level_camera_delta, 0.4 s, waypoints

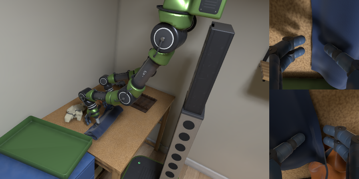R -98 902 1151, -9 99 5, -86 -11 49, 32, tips 0 -25 144, 12 24 147, -12 24 147. L -187 902 940, -9 99 5, 87 10 -49, 33, tips 0 26 145, 12 -24 147, -12 -24 147. Base. Camera 939, 7 52 85, 99 -13 0

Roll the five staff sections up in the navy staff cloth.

R491508505504500506477t500515496i500488496m500487496 L490507505504500506502t500503501i500500500m500500500 B500500500
